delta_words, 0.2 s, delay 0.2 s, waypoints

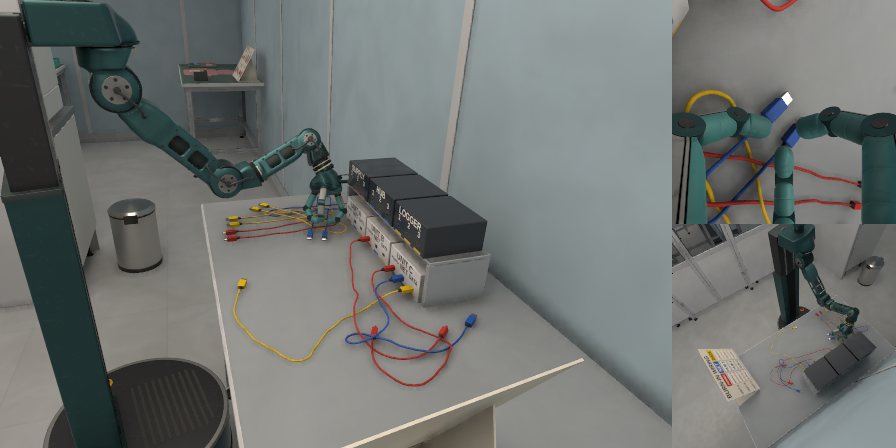R -20 558 1190, -7 81 -58, -91 -29 -30, 26, tips 0 -22 137, 18 11 136, -18 11 137. Base. Camera 596, 1 42 91, 100 -3 0

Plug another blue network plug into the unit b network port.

R right 7 down 13 near 14 ccw 4 close 1t500500500i500500500m500500500 B500500500
